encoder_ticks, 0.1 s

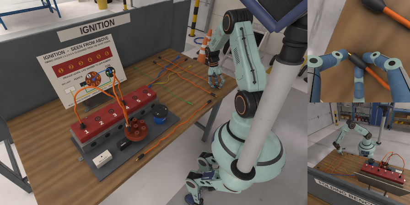R joints 49 41 99 -11 54 -31, 222 -377 859, -39 7 -92, 90 -17 -40, 25, tips 0 -30 147, 14 8 147, -13 8 147. Torso joints 275. Base. Camera 4 670 1621, 43 -58 -69, -80 -60 1
2602,2515,3174,1927,2660,1695,25,0,-30,147,14,8,147,-13,8,147,275,0,0,2048

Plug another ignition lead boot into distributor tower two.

2574,2569,3093,1883,2777,1739,23,0,-29,146,13,7,146,-13,8,146,275,0,0,2048
